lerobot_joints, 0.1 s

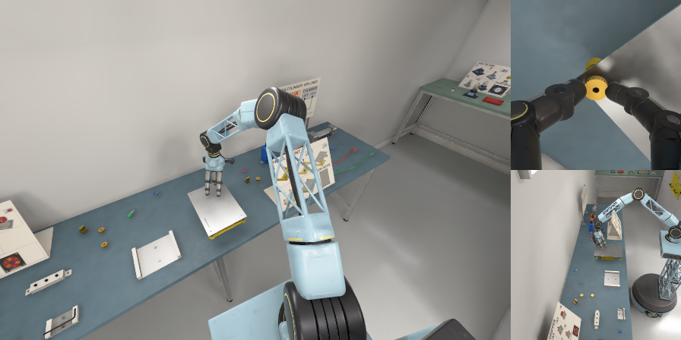R joints 18 56 33 84 -35 51 -122, 835 37 124, 1 0 -100, -85 52 0, 20, tips 0 -22 175, 30 110 169, 0 20 177, -30 109 169. Torso joints 631. Base. Camera 16 169 928, 68 -30 -68, -40 -92 0
{"j1.pos": 18.0, "j2.pos": 55.9, "j3.pos": 33.3, "j4.pos": 83.5, "j5.pos": -35.5, "j6.pos": 51.0, "j7.pos": -122.4, "grip.pos": 13, "thumb_x.pos": 0.0, "thumb_y.pos": -22.5, "thumb_z.pos": 174.7, "index_x.pos": 30.3, "index_y.pos": 109.6, "index_z.pos": 169.1, "middle_x.pos": 0.0, "middle_y.pos": 20.4, "middle_z.pos": 176.8, "ring_x.pos": -30.3, "ring_y.pos": 109.3, "ring_z.pos": 169.0, "t1.pos": 630.7, "forward.pos": 0.0, "left.pos": 0.0, "turn_left.pos": 0.0}

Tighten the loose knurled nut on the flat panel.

{"j1.pos": 14.8, "j2.pos": 54.6, "j3.pos": 28.0, "j4.pos": 83.1, "j5.pos": -29.5, "j6.pos": 49.8, "j7.pos": -101.7, "grip.pos": 3, "thumb_x.pos": 0.0, "thumb_y.pos": -14.3, "thumb_z.pos": 172.2, "index_x.pos": 30.3, "index_y.pos": 105.1, "index_z.pos": 171.7, "middle_x.pos": 0.0, "middle_y.pos": 5.5, "middle_z.pos": 171.1, "ring_x.pos": -30.3, "ring_y.pos": 102.3, "ring_z.pos": 173.0, "t1.pos": 630.6, "forward.pos": -0.1, "left.pos": 0.0, "turn_left.pos": 0.0}
